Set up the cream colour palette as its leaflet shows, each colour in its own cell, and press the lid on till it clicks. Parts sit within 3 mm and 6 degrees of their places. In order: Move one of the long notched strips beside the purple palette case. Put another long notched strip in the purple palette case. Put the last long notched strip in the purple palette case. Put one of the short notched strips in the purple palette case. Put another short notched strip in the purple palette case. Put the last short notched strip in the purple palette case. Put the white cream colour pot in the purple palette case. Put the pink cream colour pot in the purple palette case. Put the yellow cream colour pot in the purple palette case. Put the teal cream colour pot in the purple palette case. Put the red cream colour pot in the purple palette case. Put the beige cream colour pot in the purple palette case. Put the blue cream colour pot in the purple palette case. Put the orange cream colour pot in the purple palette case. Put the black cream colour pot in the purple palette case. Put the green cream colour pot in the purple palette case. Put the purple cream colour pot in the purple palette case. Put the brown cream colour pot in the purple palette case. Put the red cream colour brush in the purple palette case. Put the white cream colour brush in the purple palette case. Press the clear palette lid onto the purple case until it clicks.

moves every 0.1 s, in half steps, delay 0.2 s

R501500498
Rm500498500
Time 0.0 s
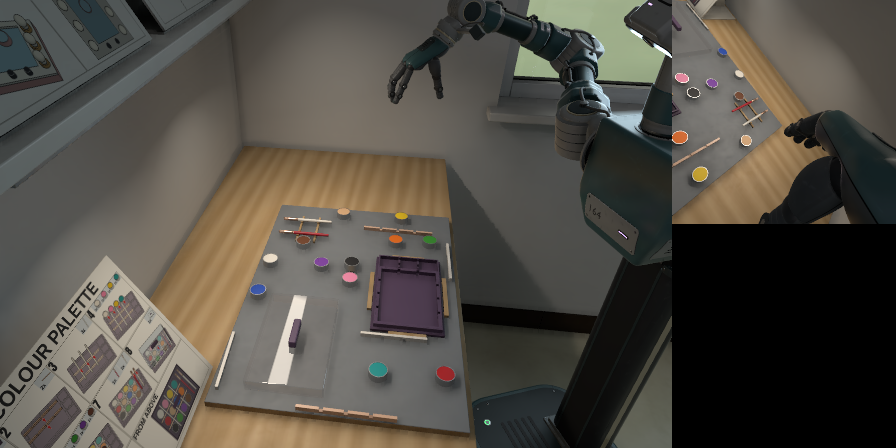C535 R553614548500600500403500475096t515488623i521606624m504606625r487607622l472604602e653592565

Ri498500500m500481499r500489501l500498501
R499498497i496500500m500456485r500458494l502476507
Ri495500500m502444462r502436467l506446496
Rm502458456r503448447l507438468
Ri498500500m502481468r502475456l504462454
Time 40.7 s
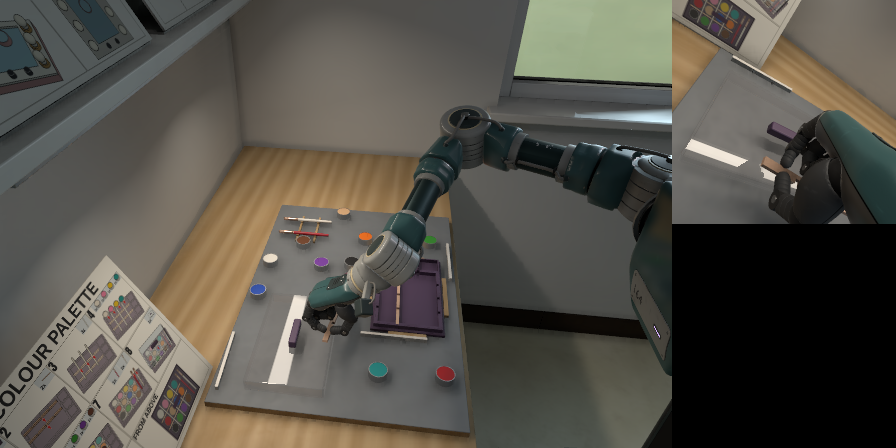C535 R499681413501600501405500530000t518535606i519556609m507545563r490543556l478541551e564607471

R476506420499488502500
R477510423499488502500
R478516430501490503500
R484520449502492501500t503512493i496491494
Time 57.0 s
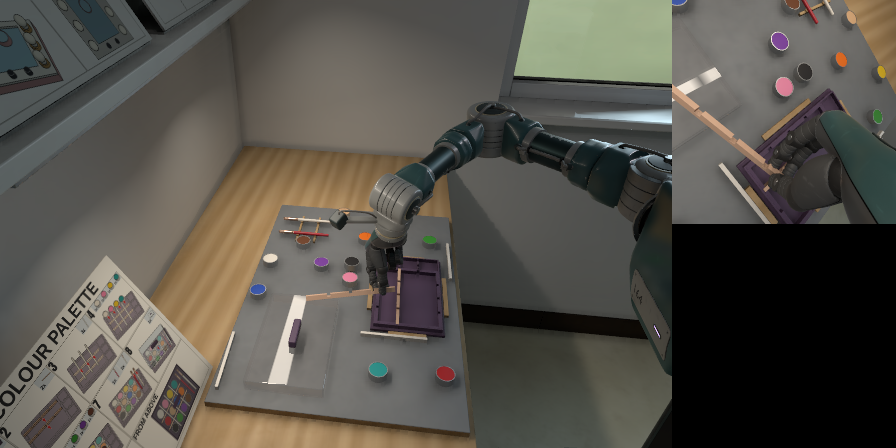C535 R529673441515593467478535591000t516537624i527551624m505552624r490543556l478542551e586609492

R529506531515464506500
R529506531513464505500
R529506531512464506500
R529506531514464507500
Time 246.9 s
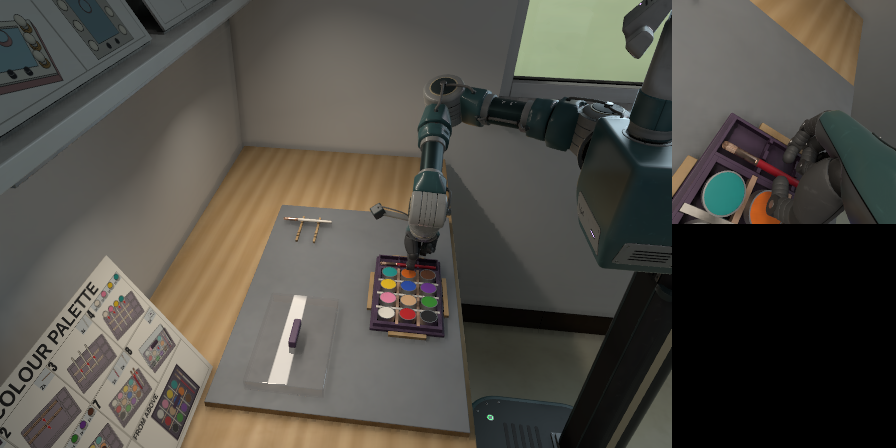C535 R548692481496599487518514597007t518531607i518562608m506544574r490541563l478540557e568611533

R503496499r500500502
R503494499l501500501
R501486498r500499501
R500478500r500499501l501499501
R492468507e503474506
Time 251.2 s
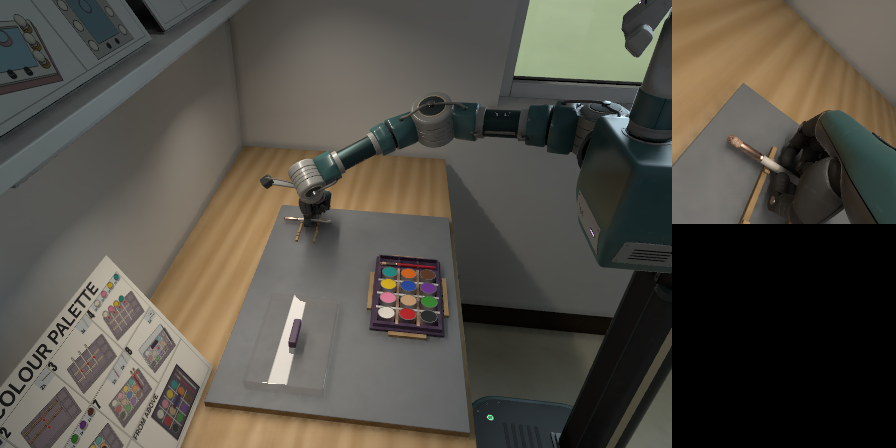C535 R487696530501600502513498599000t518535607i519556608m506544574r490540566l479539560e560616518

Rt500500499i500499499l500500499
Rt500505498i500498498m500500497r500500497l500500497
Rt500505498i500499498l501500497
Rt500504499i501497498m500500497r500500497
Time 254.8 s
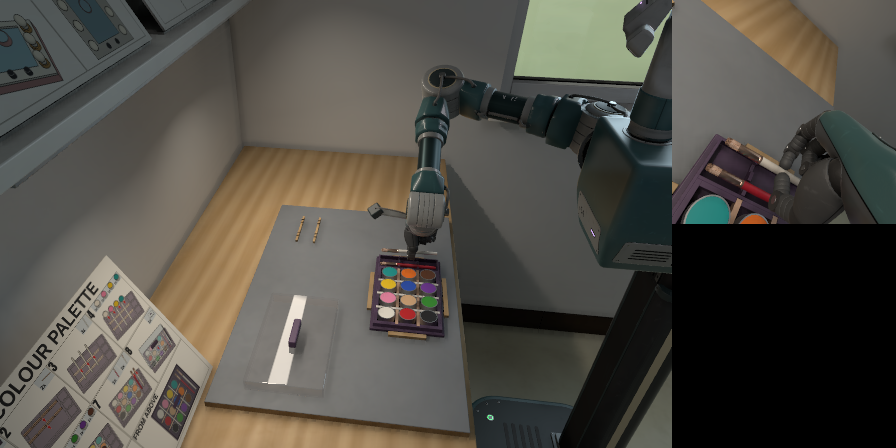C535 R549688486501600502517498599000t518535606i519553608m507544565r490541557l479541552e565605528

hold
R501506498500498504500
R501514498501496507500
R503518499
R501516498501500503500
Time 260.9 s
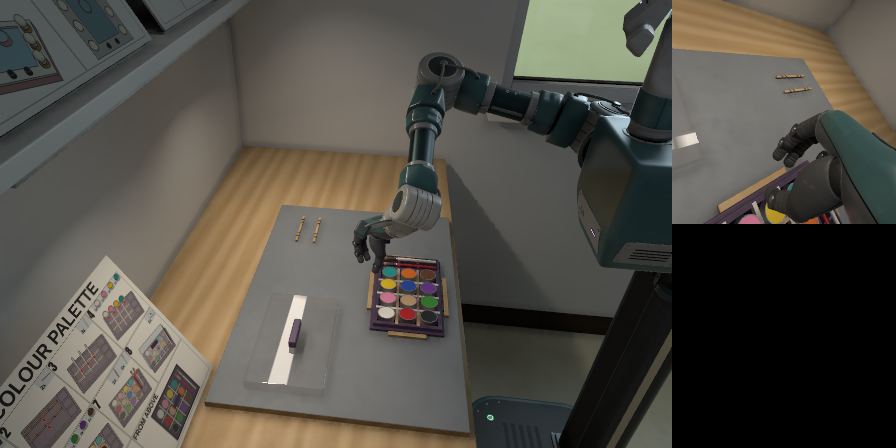C535 R519672456499600502445498583027t515525624i523567626m506568625r490541565l479539559e557591506

R443500441499462502500i500501500
R443500441500462500500
R444500439500462500500
R446502440499462502500
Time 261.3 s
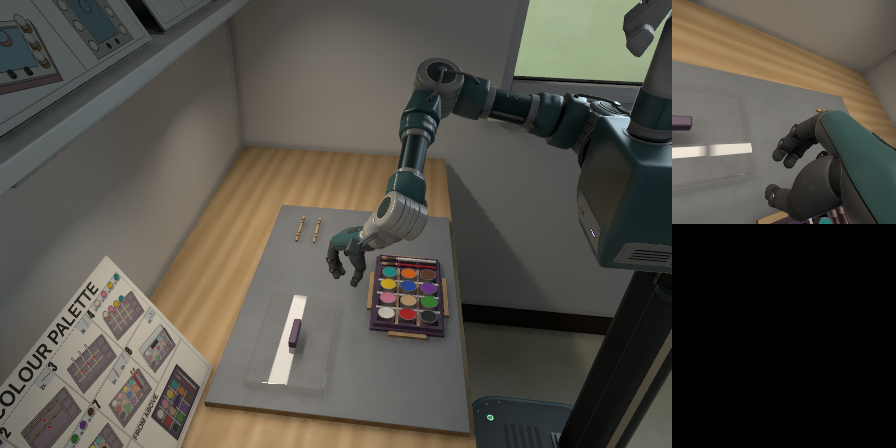C535 R506672444498600502424497565025t515526625i523566625m506567625r490541565l479539559e555592498

R447506443499462502500
R447508445501462503500
R449508446501462503500
R454512449499462502500
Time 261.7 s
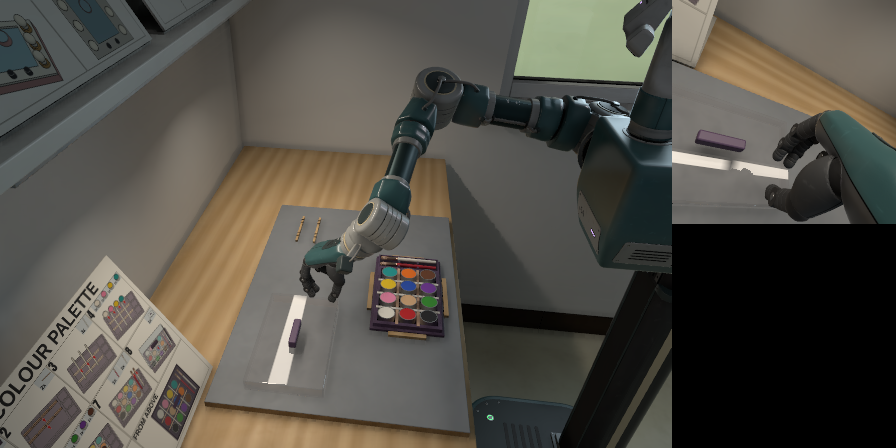C535 R494673433498600502409497542025t515526625i523567625m506567625r490541565l479539559e553595491

R458514455499464502500e495542484
R468516467499470502500e497546494
R481520481499478502500e496544498
R492514489499488502500e498528499
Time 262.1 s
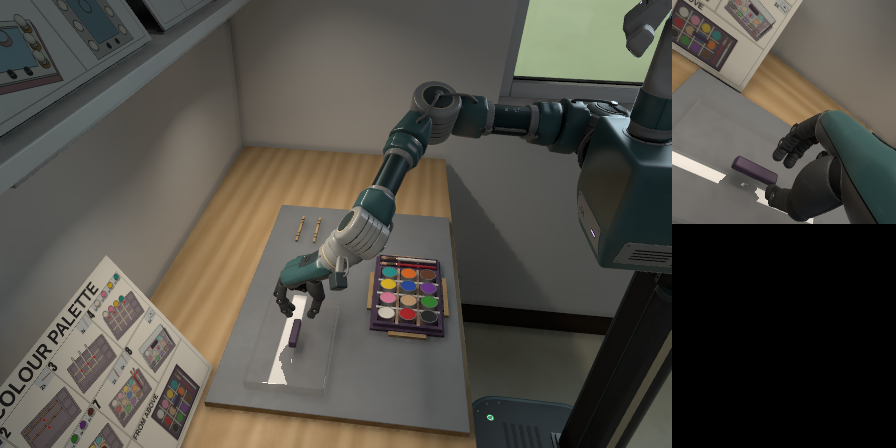C535 R485676424497600502402497518025t515526625i523567625m506567625r490541565l479539559e552602486

hold
hold
hold
hold
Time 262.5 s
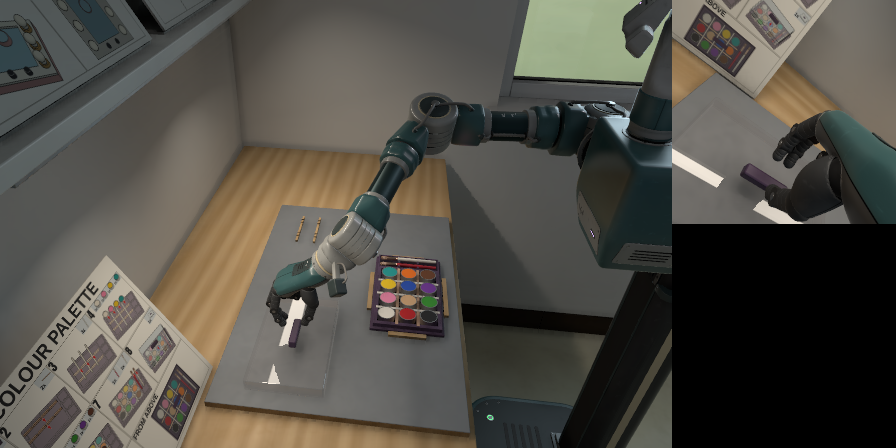C535 R484678422497600502401496512025t515526625i523567625m506567625r490541565l479539559e552605487

hold
R502500501
R504500502
hold
R502500501
hold
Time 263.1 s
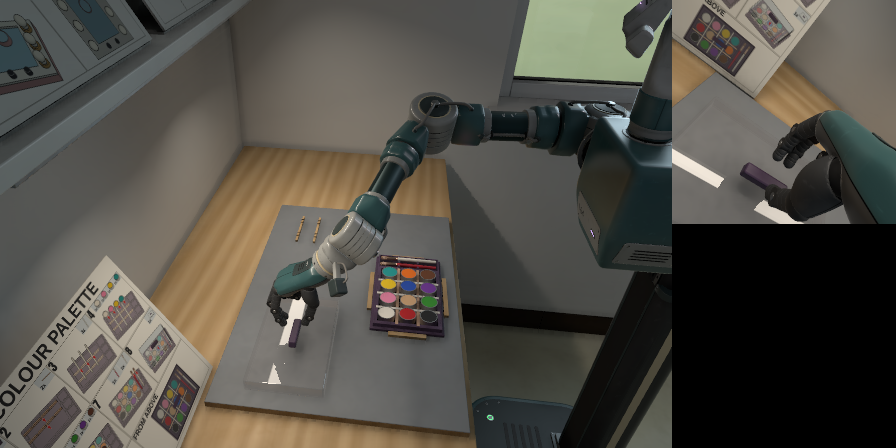C535 R484678423497600502401496512025t515526625i523567625m506567625r490541565l479539559e552605487

hold
R501510498
R500520500
R500528500
R501530498t500504500i500497500m500497500e502542501
R501526498t500506500i500495500m500495500e499544497
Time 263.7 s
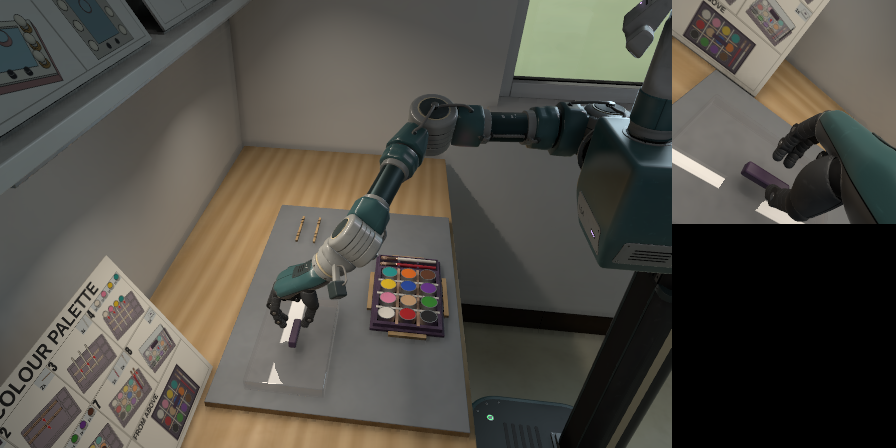C535 R483681423497600502401497512025t515526625i523567625m506567625r490541565l479539559e552607487

R500520500t500506500i500495500m500495500
R501508498t500506500i500495500m500495500
Rt500501500i500495500m500495500
Ri500495500m500495500
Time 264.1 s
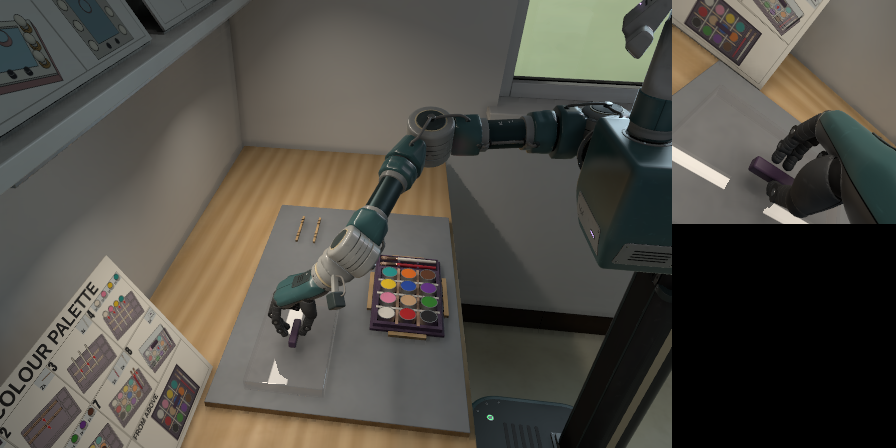C535 R483686423497600502401497512016t515531625i523562625m506562626r490541565l479539559e552613487

Rt500503499i500499499m500499499
Rt501514496i499495498m500496497r500500499l500500499
Rt503525491i498491496m499491495r500500497l500500497
Rt504530487i498486495m499487494
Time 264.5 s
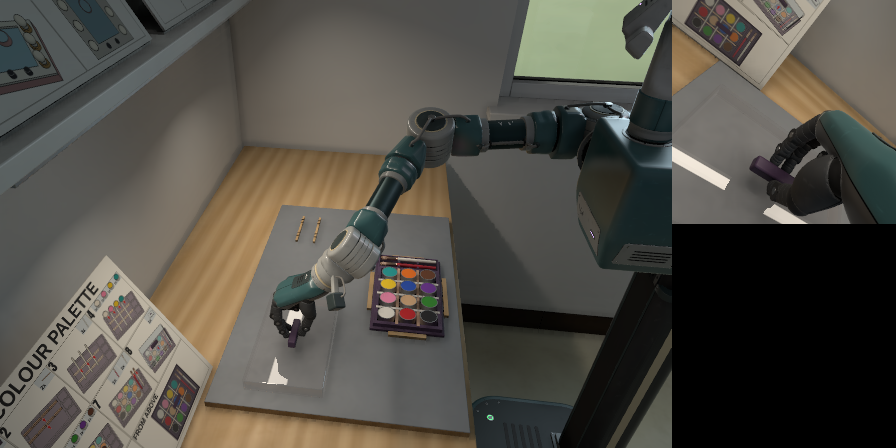C535 R483686423497600502401496512013t515532625i524559625m506559626r490541565l479539559e552613487

Rt504529488r499500497
Rr499500497l501501498
Rl501501498
Rt503528488r500500497l501501498
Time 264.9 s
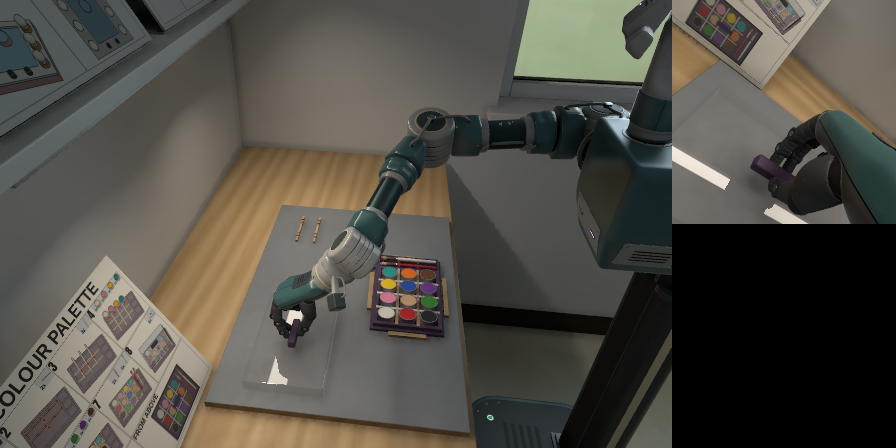C535 R483686423497600502401496512009t515535624i525559625m506559625r490541562l479539556e552613487

R502488501r500501497l500500498
R504474502502500501500
R512462506r500501497l500500498
R527458512
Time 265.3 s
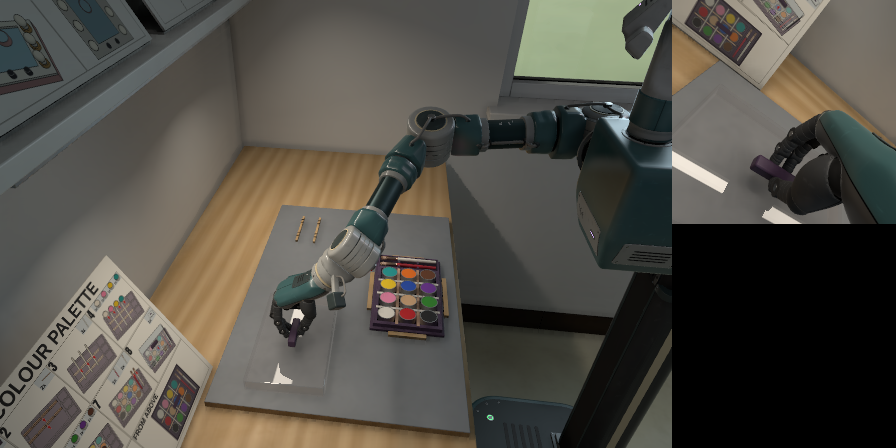C535 R483684423496600502401496512009t515535624i525559625m506559625r490541558l479540553e552611487

R550460529
R573466543r500501499l500501499
R587476554
R594482558
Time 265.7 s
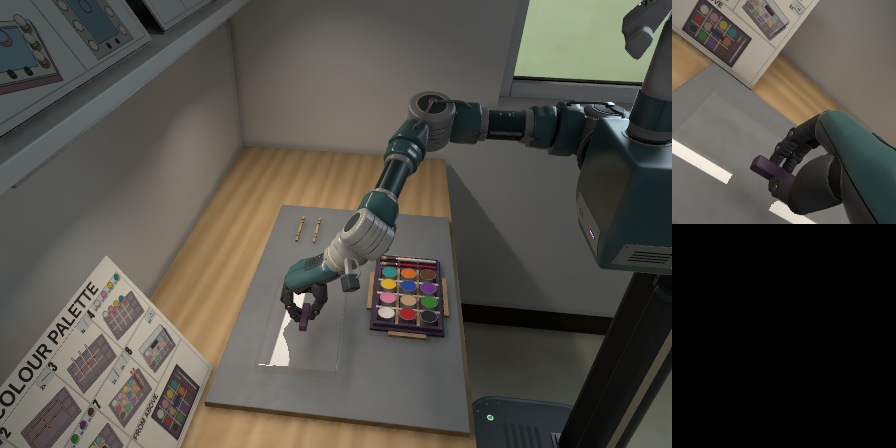C535 R493676428496600502401496512009t515535624i525559625m506559625r490542557l478541552e553605497

R595490559
R596492557
R596498557
R596500557
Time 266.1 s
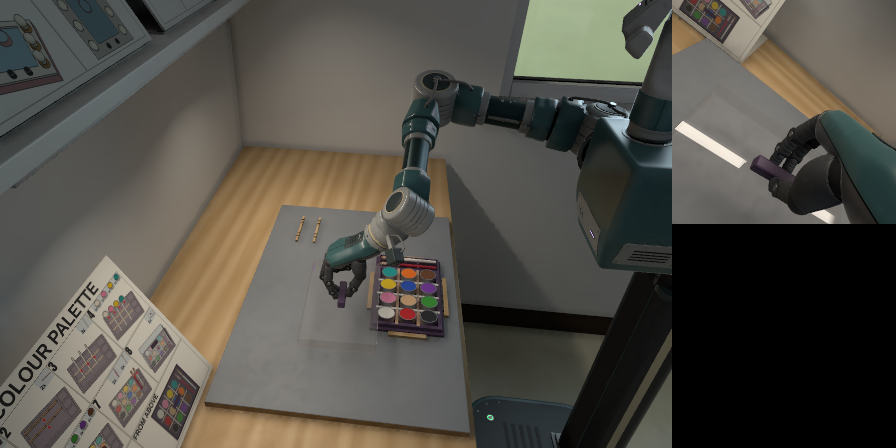C535 R512674441496600502401495512009t514535624i525559625m506559625r490542556l478541551e558600514

R596504557499500497500t504528488i496486494r500501499
R595506556
R589512554
R580516546
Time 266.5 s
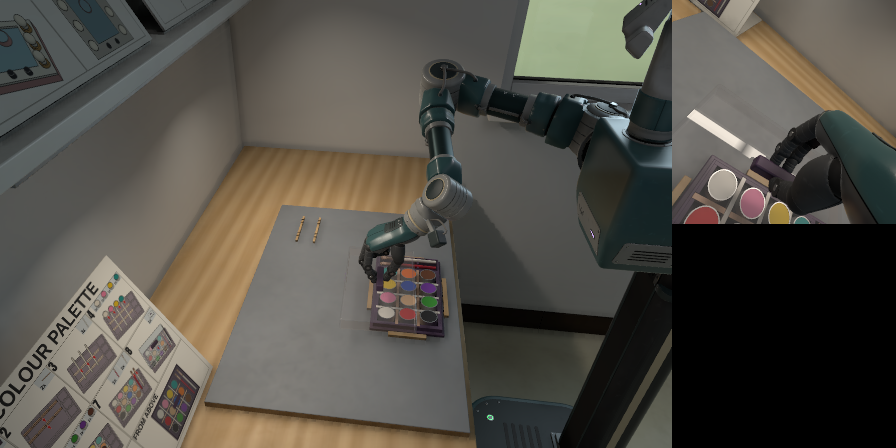C535 R532674453496600501401496512009t514535624i523559625m506559625r490543556l478541551e565600527

R556518531
R532516517
R513510505
hold
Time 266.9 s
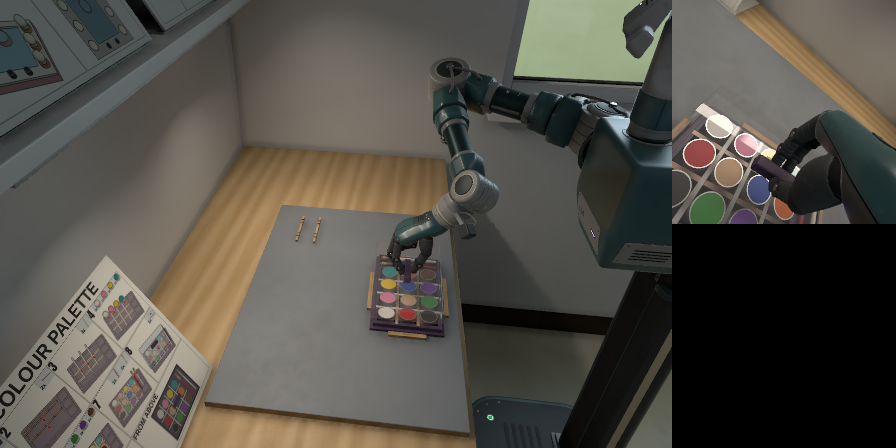C535 R544677460496600501401496512009t514535624i522559625m506559625r490543556l478541551e570602534

hold
R504506497
R502514496502500501500
R502520496
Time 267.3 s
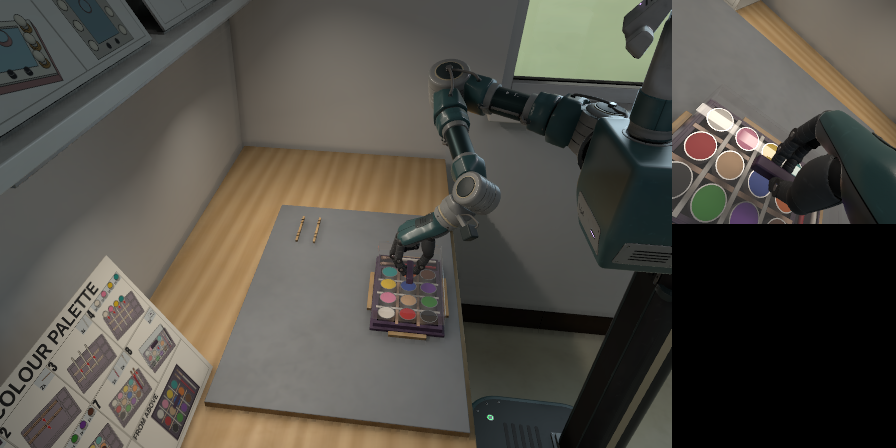C535 R544679460497600501401496512009t514535624i522559625m506559625r490543556l478541551e570603534

R502520496
R502516496
R502512496
R501506498
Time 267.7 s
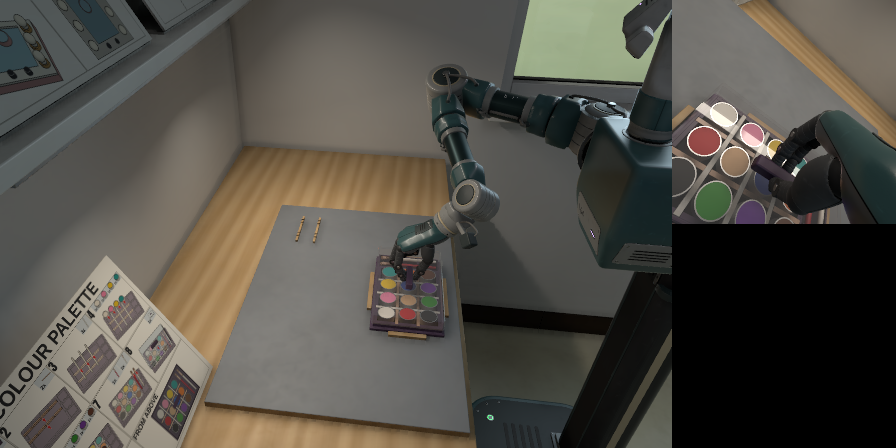C535 R544683460496600502401496512009t514535624i522559625m506559625r490543556l478541551e569606533

hold
hold
R501508498
R501514498
R501520498
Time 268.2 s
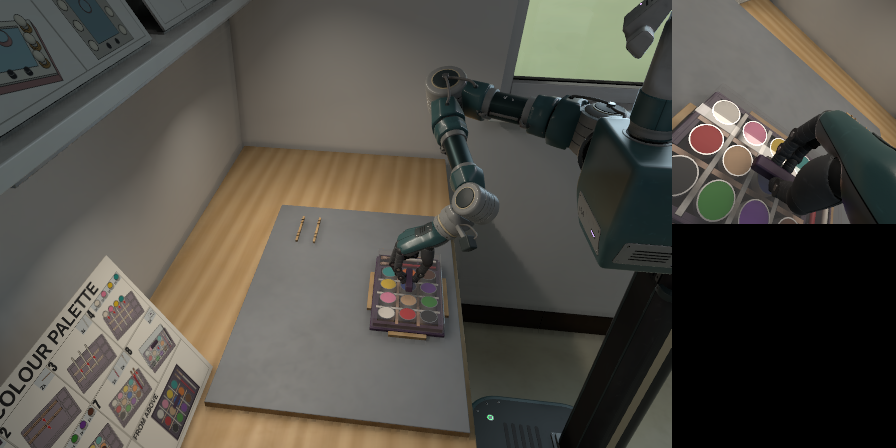C535 R544684460496600502401496512009t514535624i522559625m506559625r490543556l478541551e569606533

R501526498
hold
hold
R502514501
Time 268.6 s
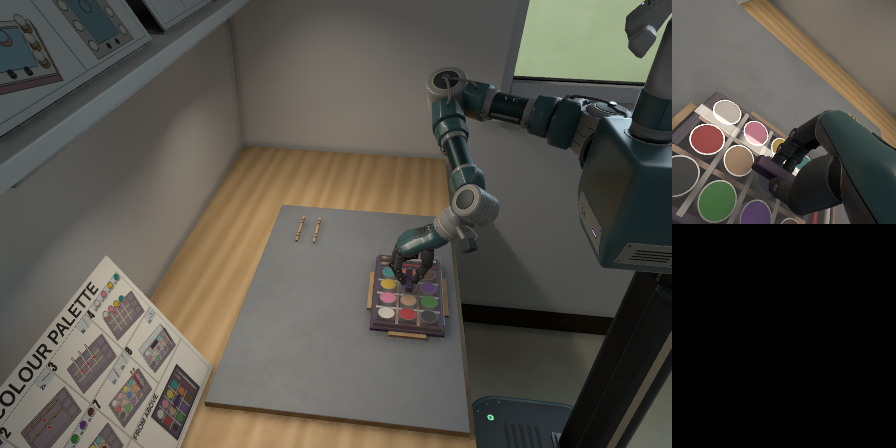C535 R544684460495600502401495512009t514534624i522558625m506558624r490543556l478541551e569607533

R502506501
R502500501
R503494499
R503492499
